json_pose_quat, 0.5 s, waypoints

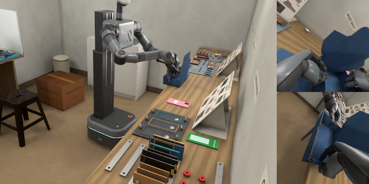R 621 -93 861, 16 -33 -93, 34 90 -27, 3, tips 16 33 122, 25 59 123, 6 46 68, -13 41 61. L 620 113 878, 14 -97 -17, -97 -17 17, 0, tips 20 -35 123, 24 -53 122, 6 -44 74, -13 -41 65. Base. Camera 1228 -1764 1574, -43 80 -43, 86 50 7
{"right": {"position": [0.621, -0.093, 0.861], "rotation": [0.106, 0.161, 0.969, -0.155], "gripper": 0.003, "thumb": [0.016, 0.033, 0.122], "index": [0.025, 0.059, 0.123], "middle": [0.006, 0.046, 0.068], "ring": [-0.013, 0.041, 0.061]}, "left": {"position": [0.620, 0.113, 0.878], "rotation": [0.462, 0.621, -0.448, 0.448], "gripper": 0.000, "thumb": [0.020, -0.035, 0.123], "index": [0.024, -0.053, 0.122], "middle": [0.006, -0.044, 0.074], "ring": [-0.013, -0.041, 0.065]}, "base": [0.000, 0.000, 0.000]}

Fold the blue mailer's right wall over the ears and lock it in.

{"right": {"position": [0.624, -0.096, 0.864], "gripper": 0.000, "thumb": [0.018, 0.055, 0.115], "index": [0.023, 0.042, 0.117], "middle": [0.006, 0.044, 0.066], "ring": [-0.013, 0.042, 0.059]}, "left": {"position": [0.619, 0.113, 0.867], "rotation": [0.467, 0.625, -0.444, 0.441], "gripper": 0.005, "thumb": [0.017, -0.031, 0.124], "index": [0.025, -0.062, 0.125]}, "base": [0.000, 0.000, -0.001]}
